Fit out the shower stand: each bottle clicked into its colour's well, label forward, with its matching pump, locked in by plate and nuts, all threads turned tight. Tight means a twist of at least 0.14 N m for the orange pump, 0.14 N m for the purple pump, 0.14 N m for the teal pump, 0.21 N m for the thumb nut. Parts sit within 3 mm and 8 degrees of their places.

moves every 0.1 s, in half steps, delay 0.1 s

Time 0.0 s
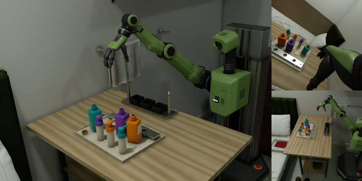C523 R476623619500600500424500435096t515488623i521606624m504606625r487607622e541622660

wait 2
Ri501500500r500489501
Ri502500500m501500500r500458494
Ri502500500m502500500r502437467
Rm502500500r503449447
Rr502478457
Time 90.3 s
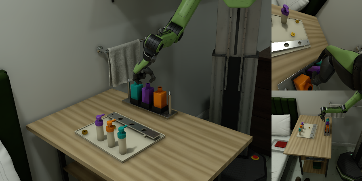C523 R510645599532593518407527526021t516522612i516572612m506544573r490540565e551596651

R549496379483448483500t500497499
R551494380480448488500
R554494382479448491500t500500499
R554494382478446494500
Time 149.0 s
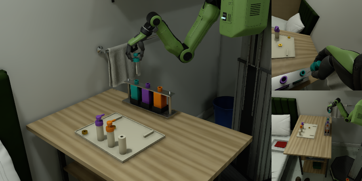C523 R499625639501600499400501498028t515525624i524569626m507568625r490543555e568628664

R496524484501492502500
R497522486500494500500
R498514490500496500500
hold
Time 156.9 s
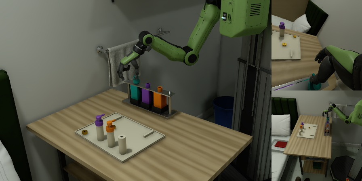C523 R487647630501600497401500489055t515509624i524580626m507579625r490541566e572631659

R489502548509506501500t499506500
R506502543507504501500t498505500
R515500533505502502500t497503499
R518500523504502500500t496501500
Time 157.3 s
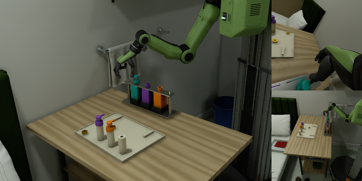C523 R484647638500600502400500493049t518516625i524580626m507579625r490541566e570629664

R517500515
R514502509t497497500
R512502504
R510500503t498496500
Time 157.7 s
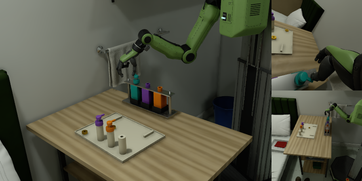C523 R487647642500600504400500494046t515518624i524580626m507579625r490541566e572631667

R509500501t499496500
Rt499495500
hold
R493496499t500496500
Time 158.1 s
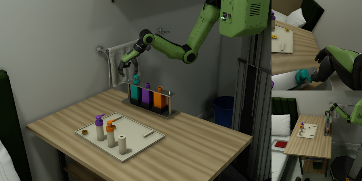C523 R489647642500600504400500494049t514516624i524580626m507579625r490541566e573631668

R486490497
R485478495501500502500t501499500
R491470495501498502500t501501500
R504476494504492500500t501502500
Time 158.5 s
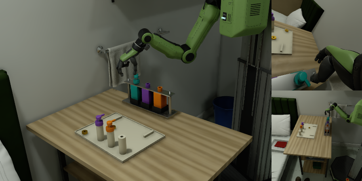C523 R486645642500600504400500494052t514512624i524580626m507579625r490541566e571630667

R515490490509482501500
R530502484514470503500
R541504479517462506500
R545502478519458505500
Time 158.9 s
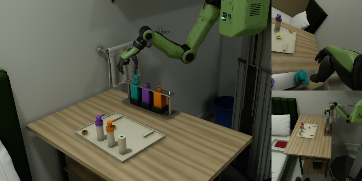C523 R489642640498599510402499482051t515514624i524580626m507579625r490541566e572631665

R541500479519460505500
R533500485515468505500
R522500489510478504500
R511498496
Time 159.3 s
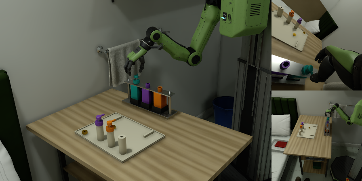C523 R497642637489597521410499456050t515514624i524580626m507579625r490541566e579634662

R504500499502496499500
hold
hold
hold
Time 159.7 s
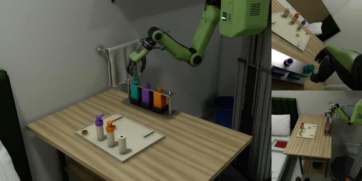C523 R498642636487596523413500451050t515514624i524580626m507579625r490541566e580634662

R502506499
R502516499
R500528500
R500536500
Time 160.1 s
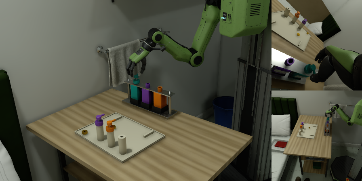C523 R499644636487597523413500451050t515514624i524580626m507579625r490541566e581635662

R500540500
R500538500
R499530498
R499520498498500501500
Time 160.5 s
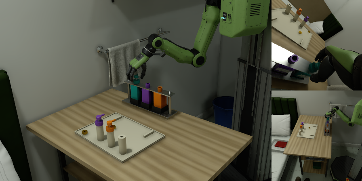C523 R498652636488597523413500451050t515514624i524580626m507579625r490541566e585636663

hold
R502504499
hold
R500500500
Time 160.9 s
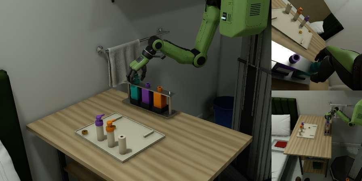C523 R498654636487597522413500451050t515514624i524580626m507579625r490541566e586636663

Rt500504500i500495500m500496500
Rt500512500i500487500m500488500
Ri500487500m500488500
Rt500510500i500493500m500495500
Rt500503500i500498499
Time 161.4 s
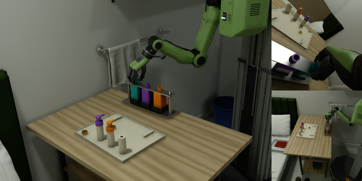C523 R498654636487597522413500451032t515523624i524570626m507570626r490541566e586636663

Rt501504499i499494499m500496499
Rt502515496i499489497m499490497r500500497
Rt502524492i498484496m499485495
Rt502526491i498483495m499486494r500500497
Rt502527491i497482495m500485494r500500497
hold
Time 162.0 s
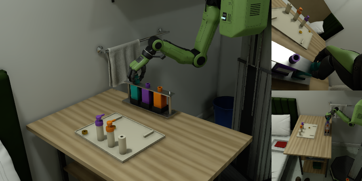C523 R498654636487597522413500451027t515526624i524568626m506568625r490541563e586636663

Rt502526491r500500497
Rt502524492i498484495m499487495r500501497
R501500502499502498500t502521494i498486496m499489496
R499498503489518494500t501519494i498487496r500501497
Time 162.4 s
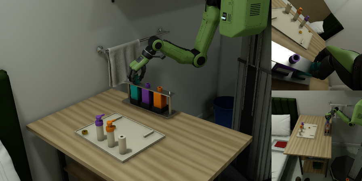C523 R498654636487597522413500451027t515526624i524568626m506568625r490541560e586636663

R500498504479534491500t501518495m500490497
R498498505475542491500t502517495i498488497r500501498
R499498507473544491500
R499498507472546494500r500501499
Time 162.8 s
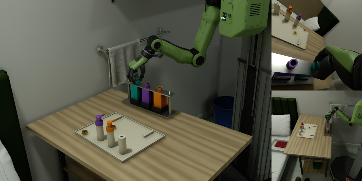C523 R498654636496599512405500469027t513526624i524567626m506568625r490542557e584636664

R501498508473544496500
R500498506471544499500
R500500506468544500500t507518495m500491497
R503500507467546503500
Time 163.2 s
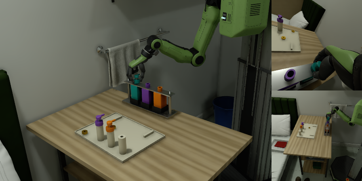C523 R498654636500600492400500499026t510525624i524566626m506568625r490543556e585636667

R505500507467542504500t510518496
R502500506478528504500
R501500502490512502500t511519495m499490497
hold
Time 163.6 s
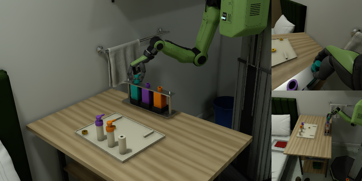C523 R498654637492596472403500526026t510525624i525566626m507568625r490543556e589637671

hold
Rt512520495i497489497
hold
Rt510515497i498491498m500492498
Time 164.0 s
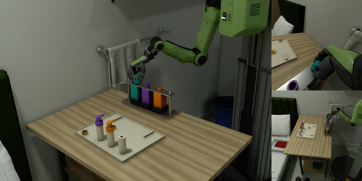C523 R498654636492596472404500527026t510525624i525566626m506568625r490543556e589637671

Rt503505499i500497499m500497499
Rt499499500i501500500m500501500
Rt499498500i500502500m500502500
Rt500497500i500503500m500503500
R501500502t500496500i500504500m500504500
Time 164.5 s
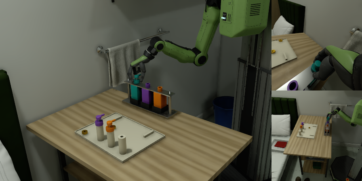C523 R498654636492596472404500527030t510523624i525568626m506570625r490543556e589637671

Rt502490500i499513499m500510500r500498504
Rt503493500i499510499m500508500r500499505
Rt504495500r500499506
Rr500499506
